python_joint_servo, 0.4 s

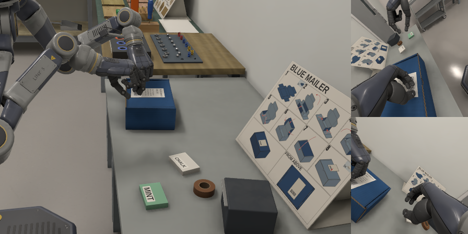R joints 85 47 -100 140 9 -71 45, 428 -200 173, 42 1 -91, 91 3 42, 18, tips 15 30 124, 24 63 125, 6 63 125, -10 40 66, -21 39 60. L joints 9 38 -27 90 49 -98 -43, 474 25 93, -1 0 -100, -21 98 0, 8, tips 15 -36 125, 24 -59 125, 7 -59 126, -10 -40 66, -21 -39 60. Torso joints 552. Base. Camera 254 -1266 649, 25 86 -45, 97 -24 7
right.servo_j([1.489, 0.822, -1.747, 2.443, 0.160, -1.239, 0.786])
right.gripper.move(0.018)
right.move_thumb(0.015, 0.030, 0.124)
right.move_index(0.024, 0.063, 0.125)
right.move_middle(0.006, 0.063, 0.125)
right.move_ring(-0.010, 0.040, 0.066)
right.move_little(-0.021, 0.039, 0.060)
left.servo_j([0.152, 0.656, -0.474, 1.565, 0.854, -1.705, -0.757])
left.gripper.move(0.008)
left.move_thumb(0.015, -0.036, 0.125)
left.move_index(0.024, -0.059, 0.125)
left.move_middle(0.007, -0.059, 0.126)
left.move_ring(-0.010, -0.040, 0.066)
left.move_little(-0.021, -0.039, 0.060)
torso.move(0.552)
base.move(0.000, 0.000, 0.000)

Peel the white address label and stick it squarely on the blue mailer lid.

right.servo_j([1.484, 0.821, -1.744, 2.440, 0.160, -1.241, 0.786])
right.move_index(0.023, 0.063, 0.125)
left.servo_j([0.151, 0.654, -0.472, 1.559, 0.854, -1.701, -0.762])
left.move_thumb(0.015, -0.035, 0.124)
left.move_index(0.024, -0.058, 0.125)
left.move_middle(0.007, -0.058, 0.126)
